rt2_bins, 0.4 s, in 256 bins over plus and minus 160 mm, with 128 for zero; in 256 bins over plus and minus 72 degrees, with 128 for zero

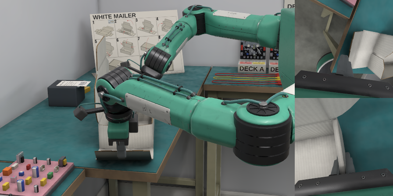R 621 -191 22, 46 -2 -89, -2 -100 1, 9. L 627 213 53, -1 -37 -93, -2 -93 37, 0. Base. Camera 549 1372 524, 1 -96 -27, -100 0 -2

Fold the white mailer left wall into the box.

0 128 128 128 128 128 128 245 128 105 120 101 129 128 255 128 128 128
